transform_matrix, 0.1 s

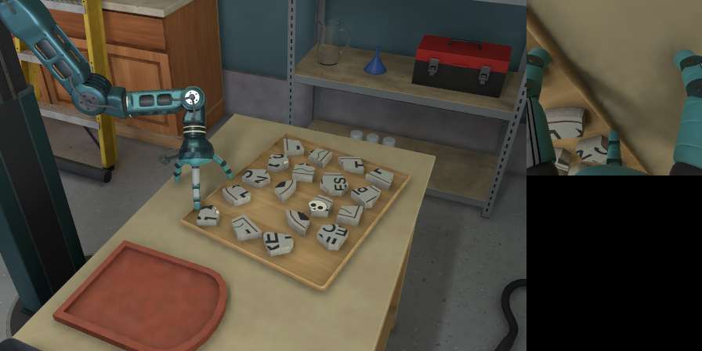R 479 133 26, 2 1 -100, -43 90 0, 148, tips 0 -88 151, 73 42 153, -78 45 150. Base. Camera 1158 -826 899, -36 72 -59, 90 44 -2
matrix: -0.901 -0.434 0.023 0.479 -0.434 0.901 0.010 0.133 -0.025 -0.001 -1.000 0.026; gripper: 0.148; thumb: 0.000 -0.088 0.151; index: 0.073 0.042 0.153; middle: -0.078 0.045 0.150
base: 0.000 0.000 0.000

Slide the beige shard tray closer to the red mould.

matrix: -0.893 -0.449 -0.001 0.439 -0.449 0.893 -0.001 0.119 0.001 -0.001 -1.000 0.022; thumb: 0.000 -0.084 0.153; middle: -0.067 0.039 0.155
